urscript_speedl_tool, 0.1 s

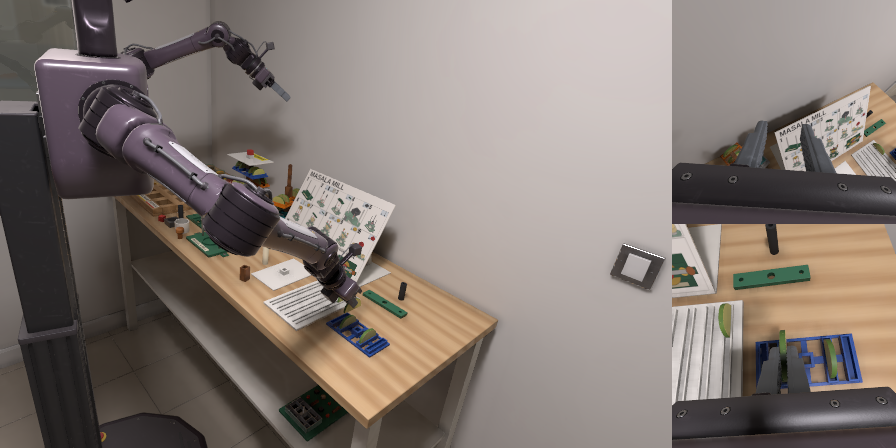R 107 628 935, 45 79 42, 68 0 -73, 6. L -155 196 1509, 77 62 14, 19 0 -98, 37. Base. Camera 721, 4 40 92, 99 -10 0

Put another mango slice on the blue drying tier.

speedl(in_tool([0.004, 0.235, -0.001, 0.00, 0.00, 0.00]), a=5) # right
rq_move(237) # right
speedl(in_tool([0.000, 0.000, 0.000, 0.00, 0.00, 0.00]), a=5) # left
rq_move(169) # left
set_base([0.000, 0.000, 0.00])
